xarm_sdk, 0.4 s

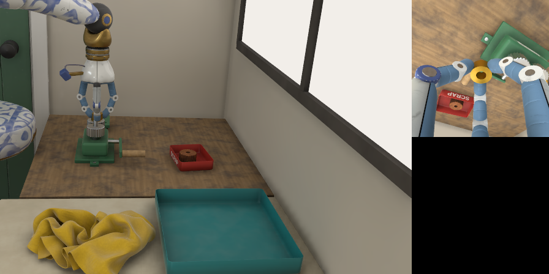R 408 -77 156, 0 -1 -100, 0 100 -1, 21, tips 0 -18 146, 16 10 146, -17 9 146. Base. Camera 444 -1360 586, 19 92 -35, 98 -17 8
arm.set_servo_cartesian([407.8, -77.2, 156.4, -179.4, 0.2, 179.9])
arm.set_gripper_position(128)
arm.move_thumb(0.0, -18.1, 146.2)
arm.move_index(16.2, 9.7, 145.8)
arm.move_middle(-16.6, 9.0, 146.2)
base.move(0.0, 0.0, 0.0)

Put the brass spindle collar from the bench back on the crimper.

arm.set_servo_cartesian([400.2, -1.5, 163.1, -179.8, 0.0, 180.0])
arm.set_gripper_position(40)
arm.move_thumb(0.0, -7.5, 141.5)
arm.move_index(3.5, 2.2, 138.9)
arm.move_middle(-3.6, 2.2, 139.3)
base.move(0.1, 0.0, 0.0)
